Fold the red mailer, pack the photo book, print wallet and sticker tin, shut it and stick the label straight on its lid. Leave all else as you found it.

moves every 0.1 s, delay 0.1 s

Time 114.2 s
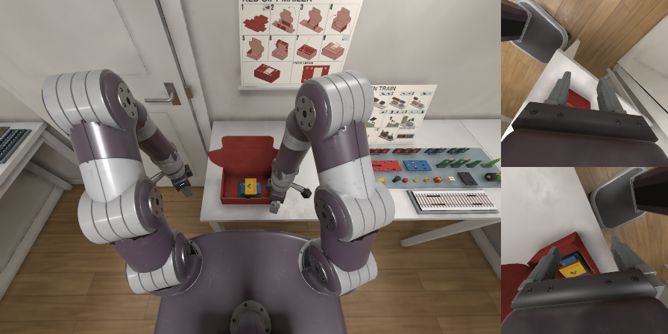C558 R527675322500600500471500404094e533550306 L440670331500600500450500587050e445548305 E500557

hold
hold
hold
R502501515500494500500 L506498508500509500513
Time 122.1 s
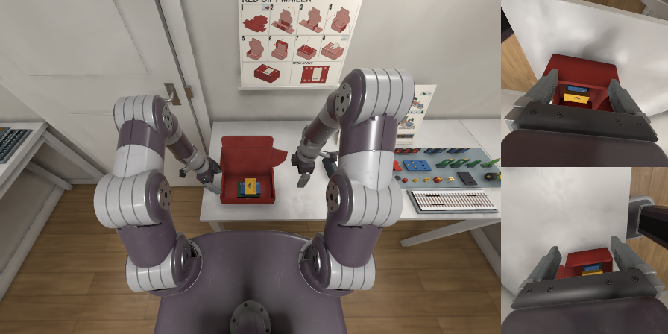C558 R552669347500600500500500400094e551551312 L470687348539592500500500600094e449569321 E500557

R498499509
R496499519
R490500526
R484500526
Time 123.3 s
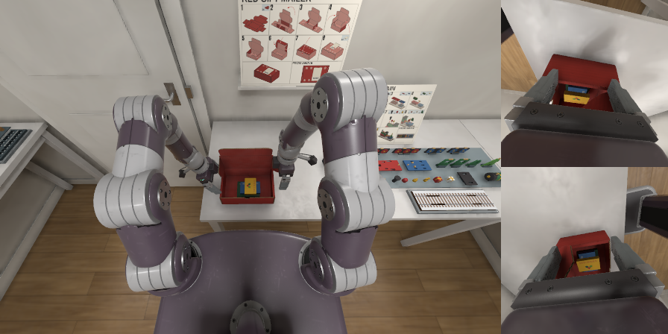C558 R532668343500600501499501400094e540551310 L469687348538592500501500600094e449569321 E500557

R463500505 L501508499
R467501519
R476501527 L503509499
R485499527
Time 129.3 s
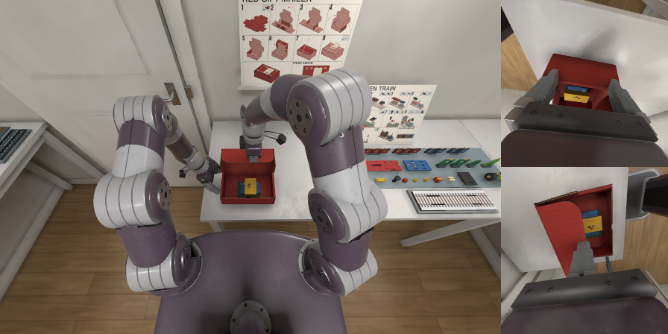C558 R505646352500600505499505400000e529546302 L470687348539592500500500600093e449569321 E500557

R499472517507500500500
R499489508
hold
hold
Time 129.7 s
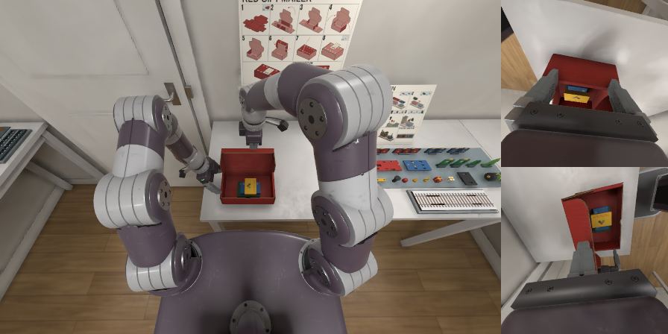C558 R505636357500599512499512401000e531543297 L470687348539592500500500600093e449569321 E500557

R500498517504500500540
R500496532507500500540
R500504525505500500540
R500516509502500500519
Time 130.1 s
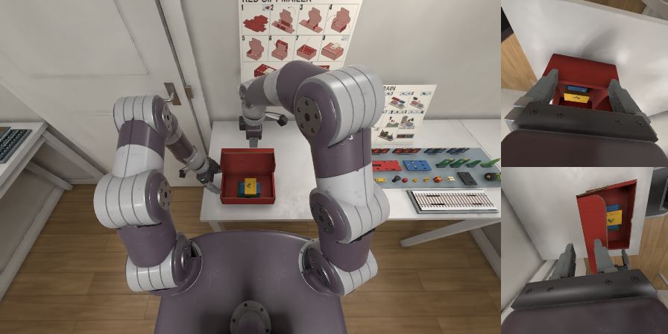C558 R505635365500598518499518402046e531544300 L470687348539592500500500600093e449569321 E500557

R500527492496500500500
R500534483491500500500
R500533485489500500500
R500528490489500500500
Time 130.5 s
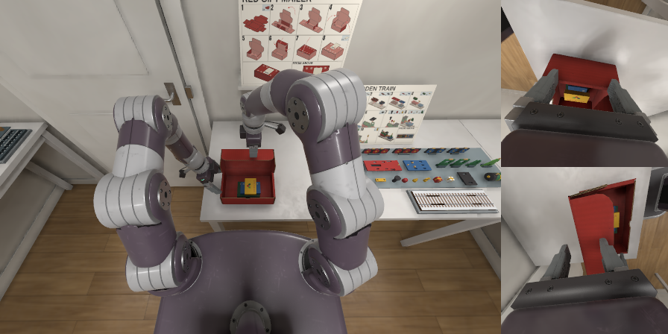C558 R505647362500599510499510401056e529548305 L470687348539592500500500600093e449569321 E500557

R500523486492500500500
R500520479496500499500
R501519474
R501521473
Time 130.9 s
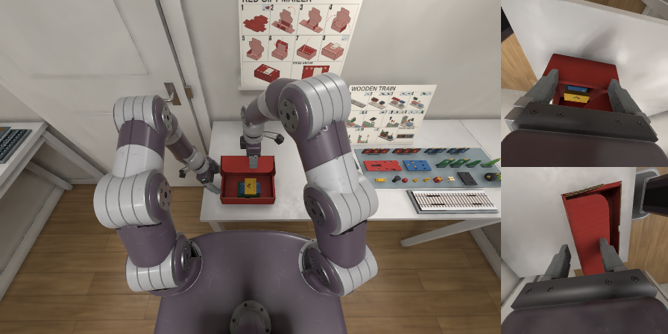C558 R505656355500600500499500400056e527552309 L470687348539592500500500600093e449569321 E500557

R501523476502500500500
R500524480504500500500
R501525486509500499500
R501527489512500499500
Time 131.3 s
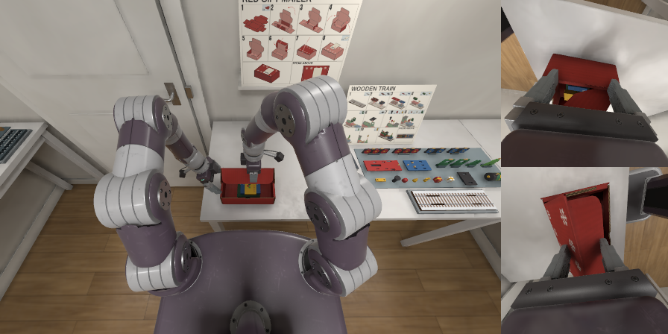C558 R505665345500600505499505400056e525552307 L470687348539592500500500600093e449570322 E500557

R501526492511500500500
R500523496508500500507
R500521499505500500500
R500519500503500500507
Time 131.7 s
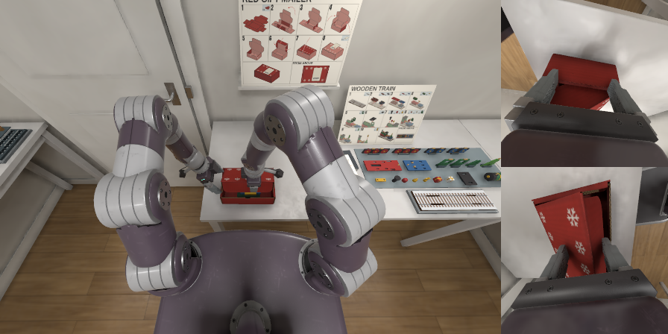C558 R505675342500598519499519402064e521555306 L470687348539592500500500600093e449570322 E500557

R500517500
R500513499499500499511
R500508496494500499500
R500501493490500499500
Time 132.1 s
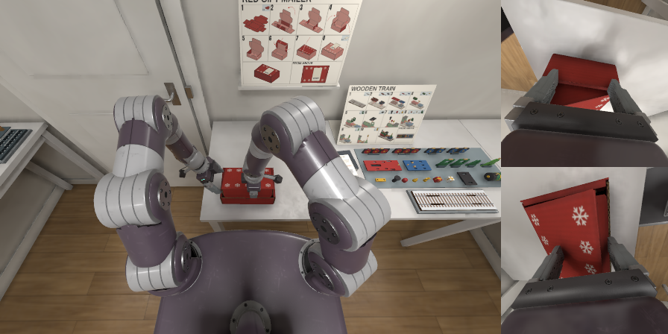C558 R505681341500598519499519402082e520561306 L470687348539592500500500600093e449570322 E500557

R500503490487500500509
R500508487487500500500
R500511488490499500500
R500510492494499500500
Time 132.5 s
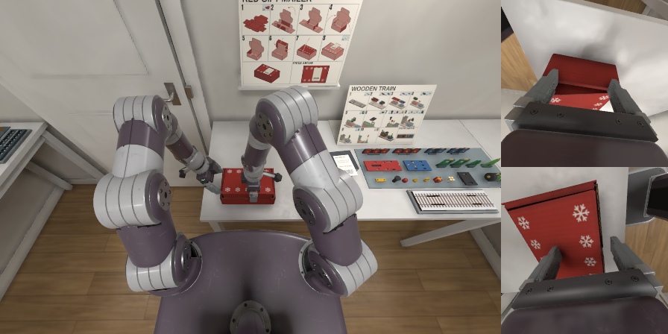C558 R505683336501600504499504400092e518560312 L470687347539592500500500600093e449569321 E500557

R500509496
R500507499
R500505499
R500503499
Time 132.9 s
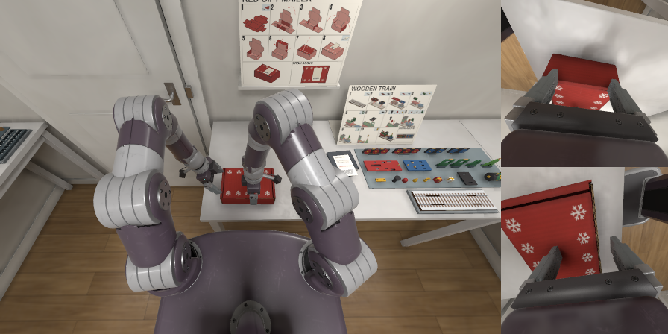C558 R505686335500600501500501400092e517563315 L470687348539592500500500600093e449569321 E500557

hold
hold
R500496499 L500500499
R502489500499500500497 L499490499500500502490
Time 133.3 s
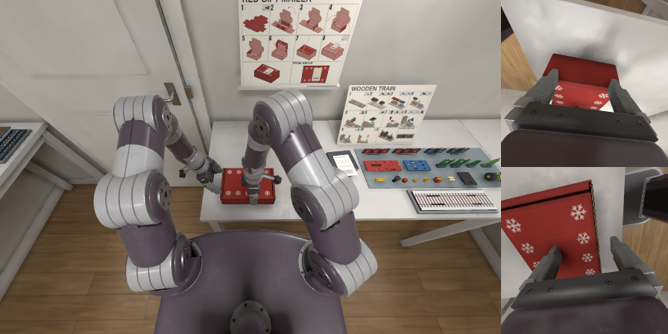C558 R505686335500600501500501400092e517563315 L470687348539592500500500600094e449569321 E500557

R509476501 L495475500500500504500
R520468501502499500487 L489465501501500506463
R538475502505497500500 L479470504501500510500
R554488505507496501487 L469479507500500513460
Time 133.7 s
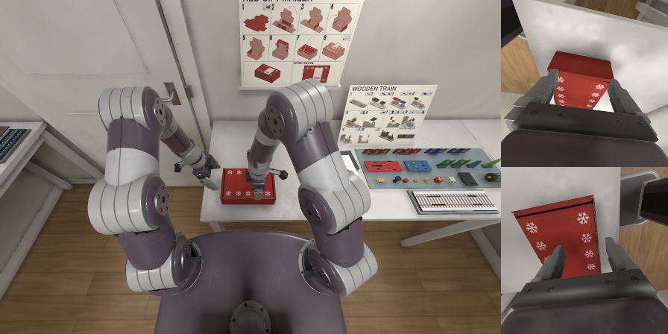C558 R511676335500600503501503400076e523556310 L466676348533594501500499600094e450562316 E500557

R561494507508496501500 L464485510499500515460
R562495508508496500486 L464487510499500515460
R562494507509496499500 L466488508500500515460
R562493507509496499493 L469488506500500514477
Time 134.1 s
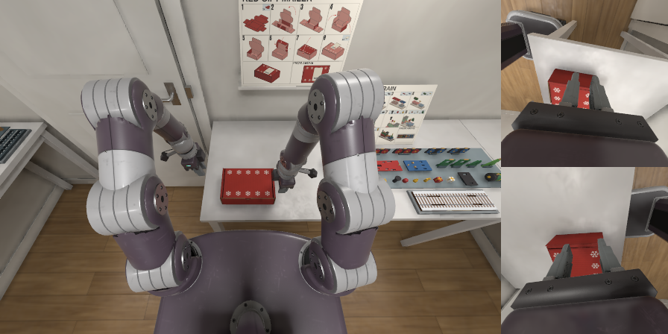C558 R537674338498599514507514401049e539551309 L452670352513599500500500600012e448556313 E500557

R563492505509497497500 L476490505500500511500
R564492502509498495500 L484494504500500507500
R563491498509499492500
R564491495509501489500 L497499499
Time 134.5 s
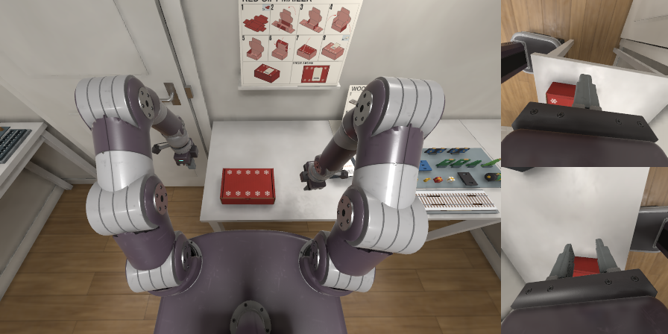C558 R563671339501596527512527404042e556550303 L443667354501600500500500600000e448554312 E500557

R563491493509502488500e509516448 Le500500501
R563491492509502488500
R563491491509502488500
R563491492509501488500e513509481
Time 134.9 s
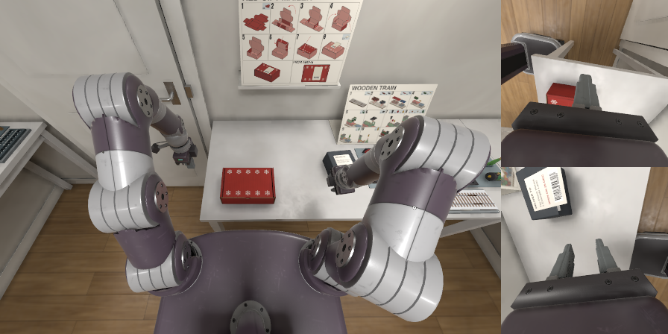C558 R589667336516590539515537408042e563554286 L443666354500600500500500600000e448553312 E500557

R562492493510501489500e522505493
R561494495512501492500e535503502 Le500498502
R544501502514499500500
R524508510517496509500
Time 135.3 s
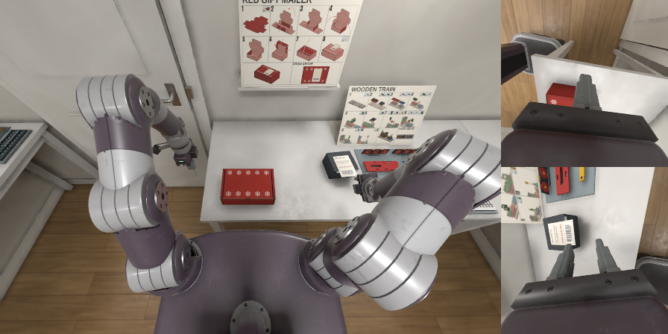C558 R614667334526581553519549415042e573558283 L443668354500600500500500600000e448554313 E500557

R508511514518494514500
R500513516517493516500
R497514518516493516500
R496515519515493515500
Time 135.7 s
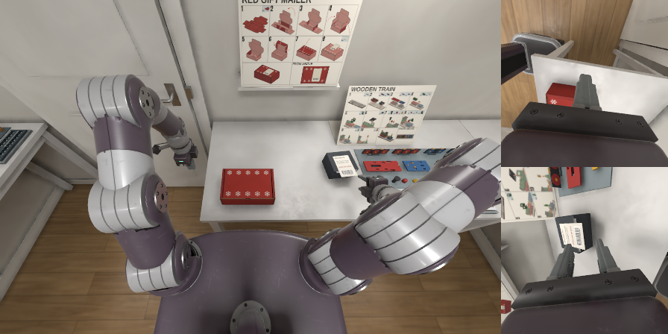C558 R617672340505569572514571431042e592566286 L442668354500600500500500600000e447554313 E500557

R496514516512495511500
R497510513508497507500
R498505507504498504500
R498501502
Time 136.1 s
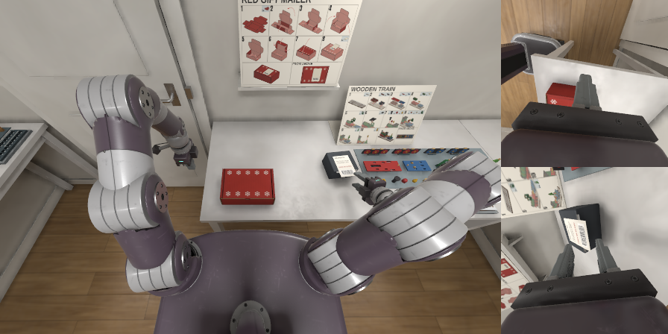C558 R616678347491558581507582443042e602578289 L442668354500600500500500600000e447554313 E500557

hold
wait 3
R499499499
R499498498 L499500499
hold
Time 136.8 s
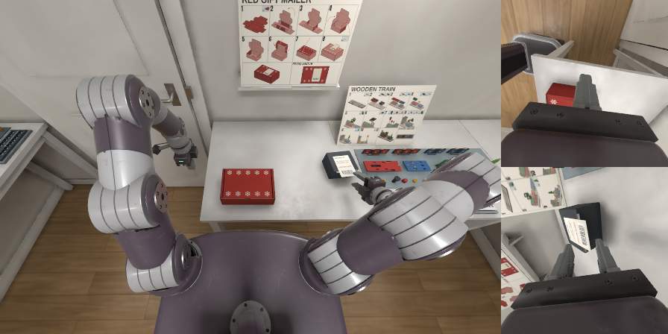C558 R616678347490557581507582443042e603579289 L442668354500600500500500600000e447554313 E500557

hold
hold
R498504505500501500500
R498508512
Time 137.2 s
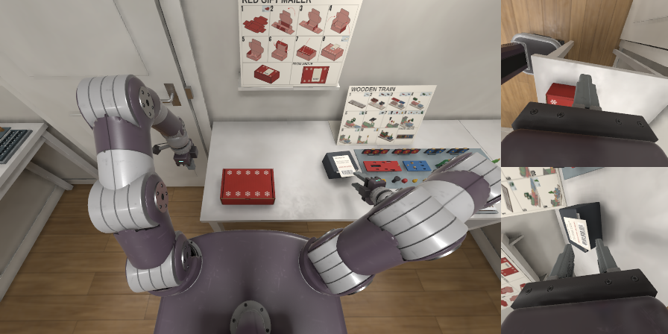C558 R616678347490557581507582443042e603579289 L442668354500600500500500600000e447554313 E500557

R498511516
R498511517
R498510515
R498507512500501499460
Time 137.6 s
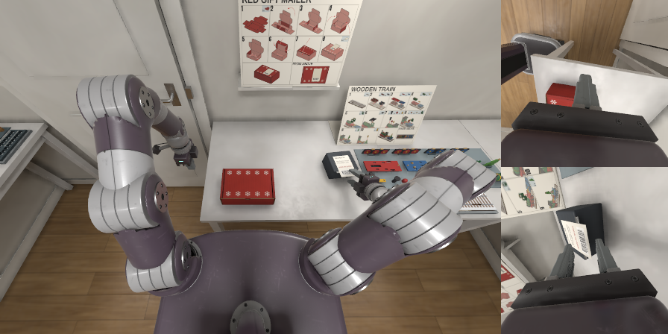C558 R615683354490557581506582443042e603584294 L442668354500600500500500600000e447554313 E500557

R498500506500501499460
R498494503500500500472
R499494501
R499499498
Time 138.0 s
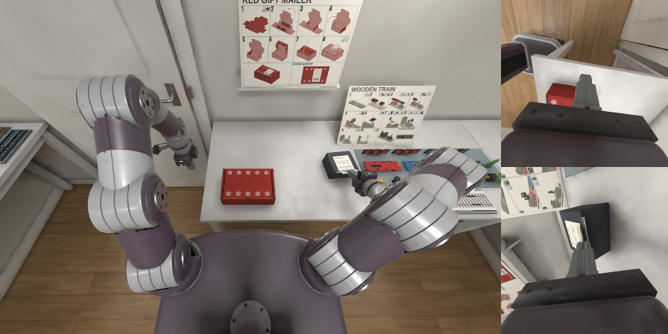C558 R615682358491556582507583444000e602585297 L443668354500600500500500600000e448554313 E500557

R499493498499500500500
R499484497501500500500
R500474495509500501500
R500469493516500502500
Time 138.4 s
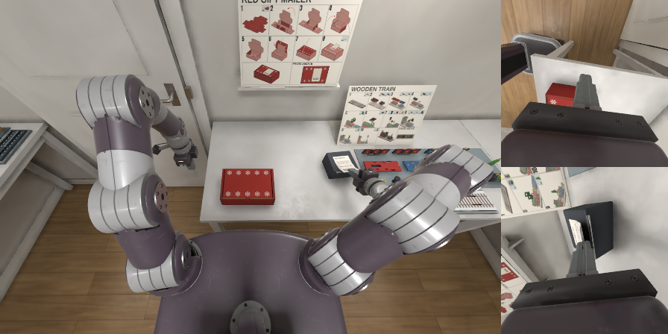C558 R615678357491555583506584446000e601582295 L442668354500600500500500600000e447554313 E500557

R500470493521500503500
R501473493523500503500
R501480494518500502500
R500487496512500501500
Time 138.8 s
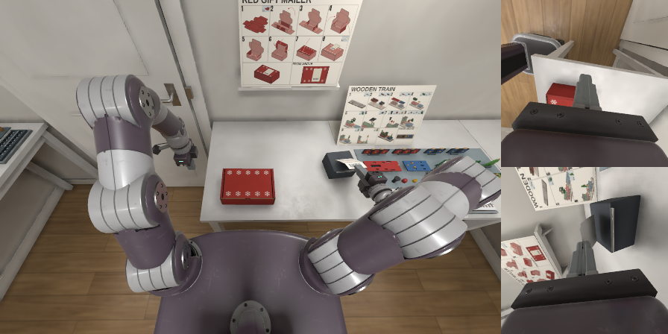C558 R615667355490529595503596472000e604583290 L442668354500600500500500600000e447554313 E500557

R499493498
R499497498503500500500
hold
hold
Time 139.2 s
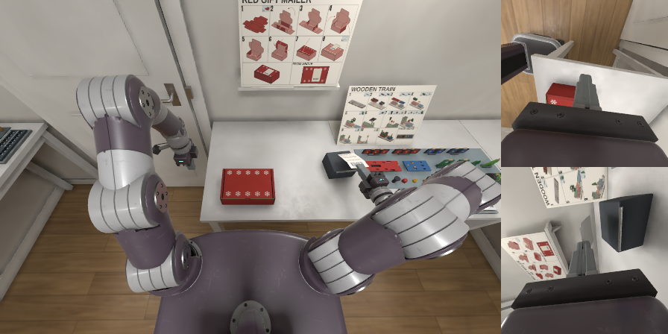C558 R615664354490521597503598479000e605586288 L442668354500600500500500600000e447554313 E500557

B499500500
B492500500
B479501500
B464502500
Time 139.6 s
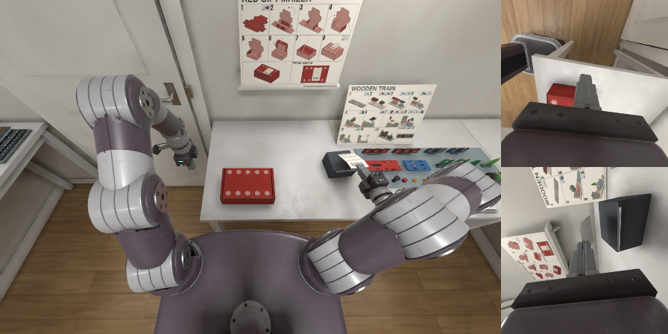C558 R615665353490521597503598479000e605586288 L442668353500600499500501600000e447554312 E500557

R499496494 B452502499
B444502499
B440502499
B441502499
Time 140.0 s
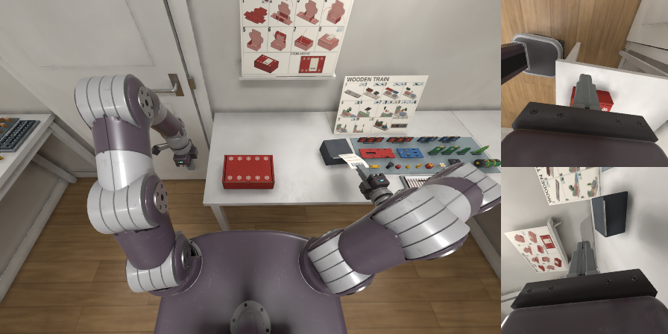C558 R615664353490521597503598480000e605586291 L442668354500600500500500600000e447554316 E500557

B448502499
B459501500
B473501500
B488500500
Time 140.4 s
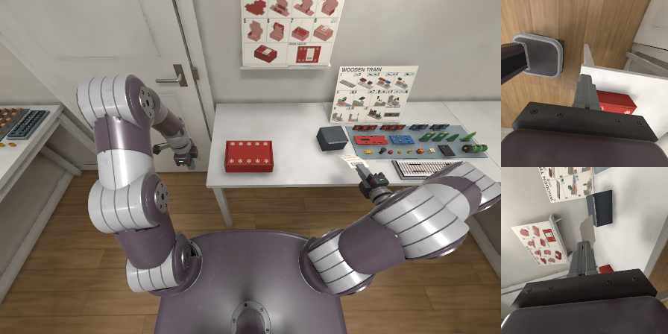C558 R615664355490520597503598480000e605586292 L442667355500600501500499600000e448555317 E500557

hold
hold
hold
hold
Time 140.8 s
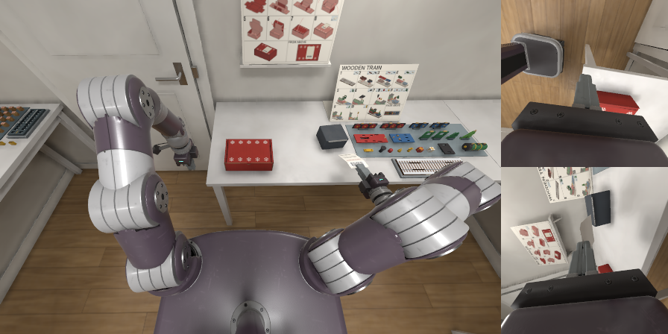C558 R615665354490521597503598479000e605586288 L442668354500600500500500600000e447554312 E500557

hold
R487499501 L505499507503500500500
R474501506500501500500 L512501520505500500500
R462502510 L518502529506500500500
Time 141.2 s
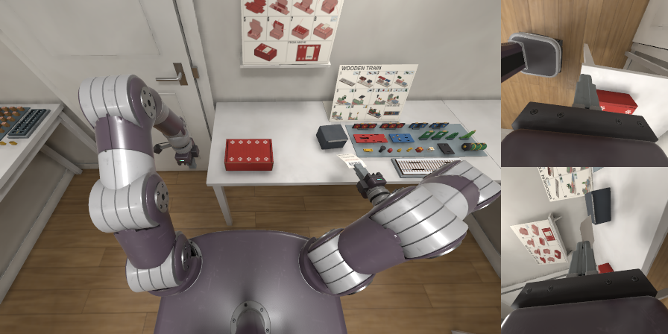C558 R612664355490521597502598479000e604586290 L444668357500600503500497600000e448555314 E500557

R452503511501501500500 L522502534508500500500
R449502510502501500500 L523502536509500500500
R448502509501501500500 L524501536509500500500
R448502510501501500500 L524500536510500499500
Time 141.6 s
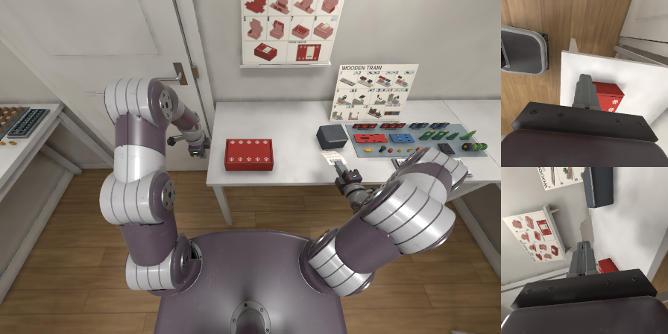C558 R592666360492520598502598481000e595586298 L454669371500599513500487599000e453558318 E500557

R448502511501501500500 L524501536510500499500
R448503511501502500500 L523501536509500500500
R448503511 L524501537509500500500
R448502511501501499500 L524501537510500500500
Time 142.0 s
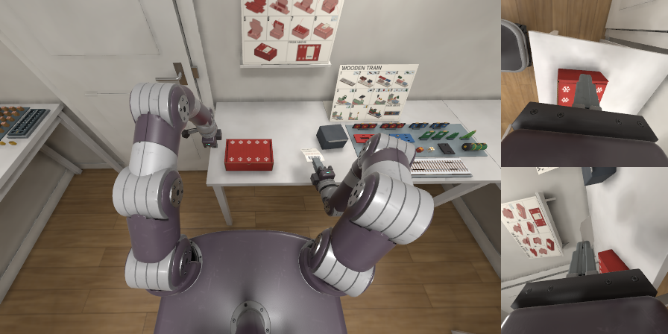C558 R570667365494519598501598481000e578588309 L464670387500597525500475597000e459564322 E500557

R449502511502501499500 L523501534510500500500
R448503511502501500500 L518500527508500500500
R449503511501501500500 L512499518505500499500
R449502512501502500500 L506499509503500499500
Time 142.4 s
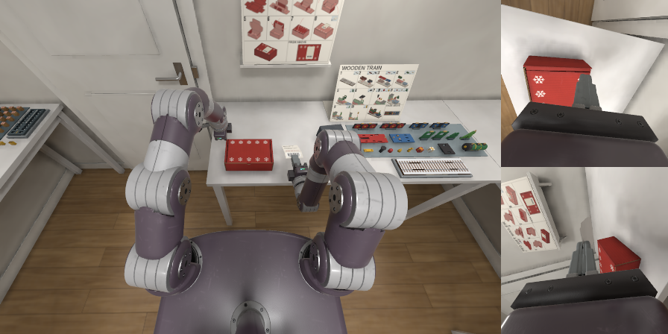C558 R548669370496517599501599483000e553591317 L473671399500593536500464593000e465570326 E500557

R448502511
R448502511501501500500
R448503511501501500500 L500498499
R450502512501501500500
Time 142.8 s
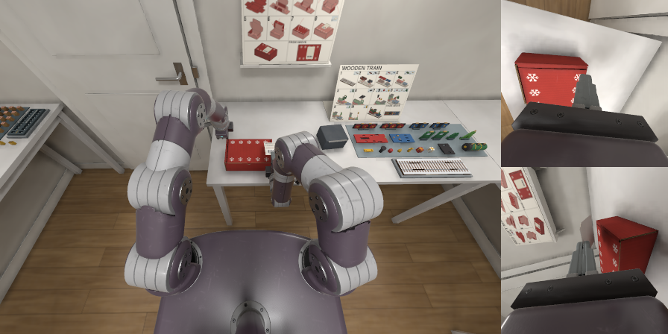C558 R526670376498515599501599485000e530593316 L474671401500593537500463593000e466572327 E500557

R453502511501501500500
R465501508
R477500504
R489500501500500500500
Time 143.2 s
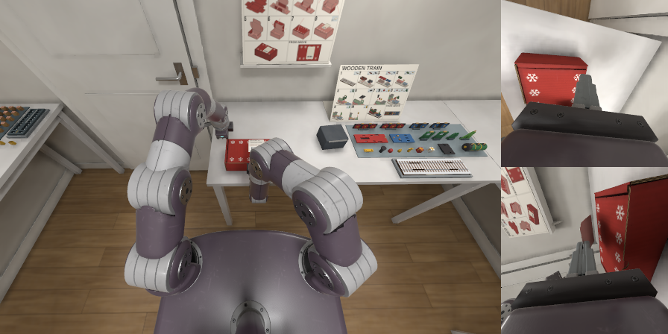C558 R509671380500514599500599486000e516596313 L474671401500593537500463593000e466572327 E500557

hold
hold
hold
hold
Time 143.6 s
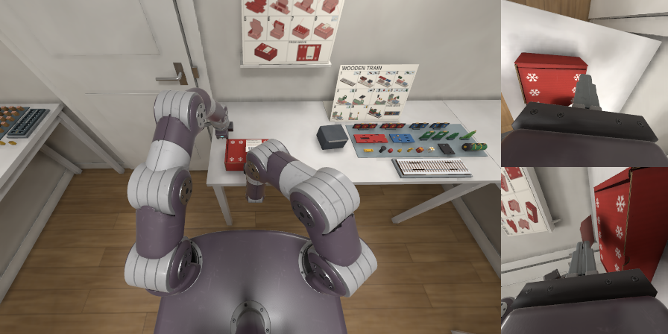C558 R507672381500514599500599486000e514596312 L474671401500593537500463593000e466572327 E500557

hold
R502499500
L501498500
hold
L501499499
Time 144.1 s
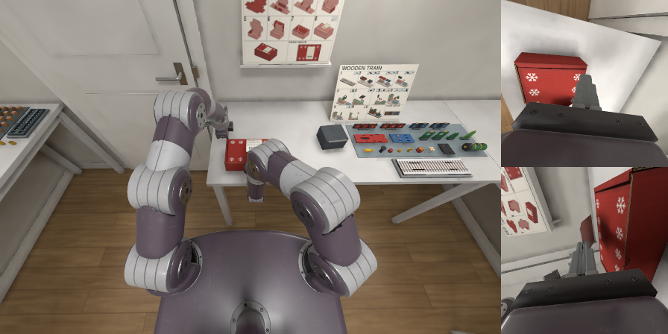C558 R507672381500514599500599486000e514596313 L474671401500593538500462593000e466572327 E500557

hold
L502499499
R499503498 L513501501
R497507498 L526503502501500500500
R497509499 L537505504
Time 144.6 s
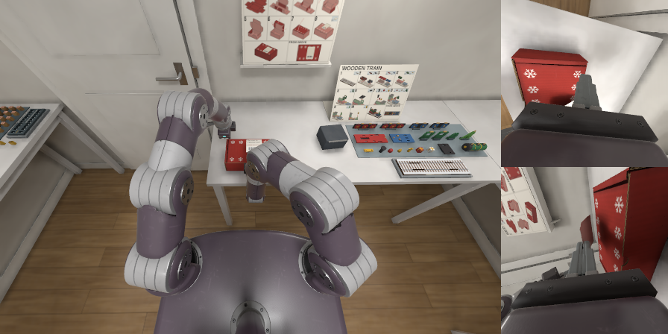C558 R507673381500514599501599486000e514597313 L478671402500593538500462593000e467572328 E500557

R498509499 L544506505501500500500
R500509499 L547507505502501500500
R500508499 L546508504
R500507499 L539514504
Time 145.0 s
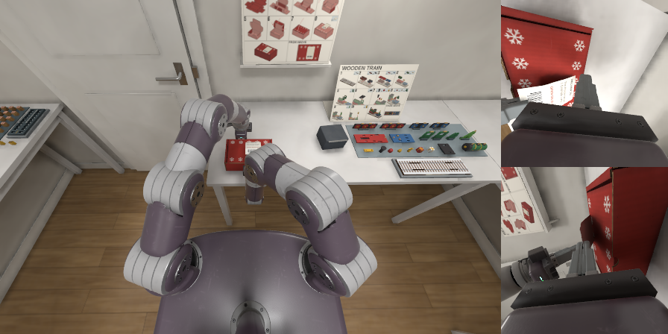C558 R506677381500514599500599486000e512601313 L496674404500592539500461592000e477578328 E500557

R500508499 L531521503501500500500
R500508499 L516522501
R500506499500500500512 L505519500
L500514499
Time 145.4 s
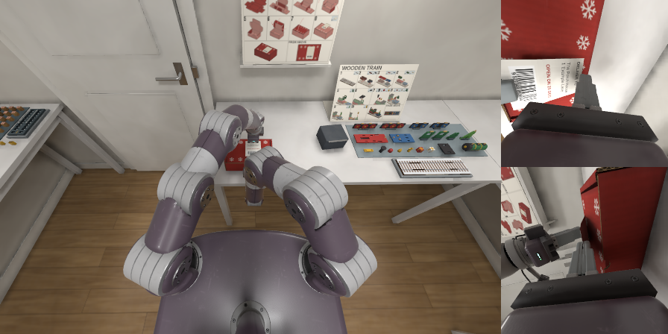C558 R506681381500514599500599486000e512604313 L507683405500592540500460592000e484588330 E500557

L499510498
L500505499
R500500497 L500503499
R500500492
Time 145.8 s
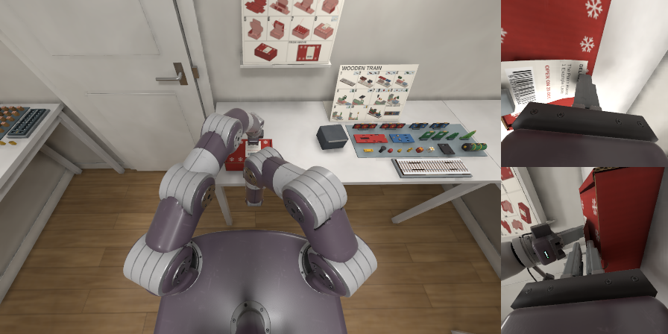C558 R506681381500514599500599486012e512605314 L507686405500592540500460592000e485591331 E500557

R500499486
R501499478
R501499472
R501500471
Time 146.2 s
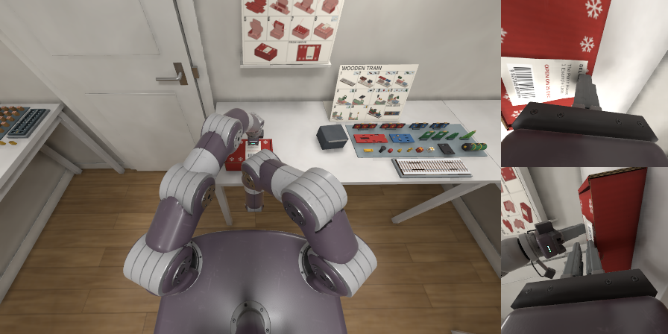C558 R506681374500514599500599486012e510605311 L507686405500592540500460592000e485592331 E500557

R500501475501500500488
R500507483500501500500
R501513492498501500500
R501517498497500500500
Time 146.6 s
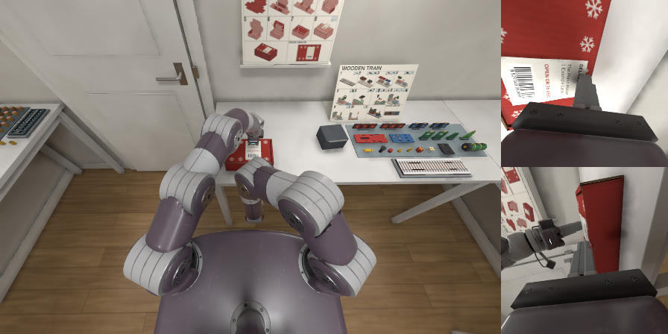C558 R506683365500515599500599485000e506606306 L507686406500592540500460592000e485592331 E500557

R500518503
R500513509499500500500
R500506513
R500501513
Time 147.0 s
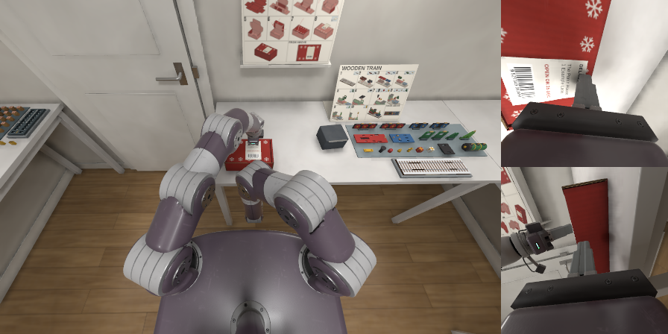C558 R506690367500517599500599483000e506611308 L507686405500592540500460592000e485592331 E500557

R501500511
R500499506
hold
hold
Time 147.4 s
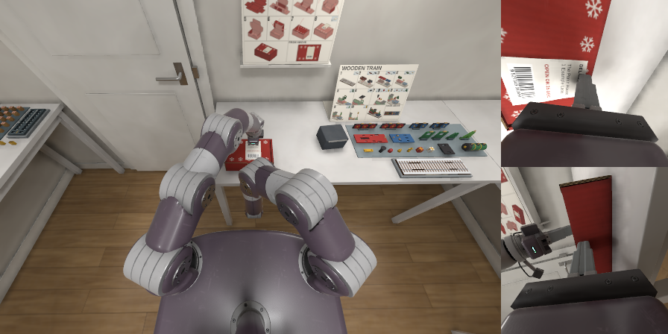C558 R506690371500517599500599483000e508612310 L507686405500592540500460592000e485592331 E500557

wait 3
L500503497
L500503494499500500500
L500504488497500500500
L500504482495500500500
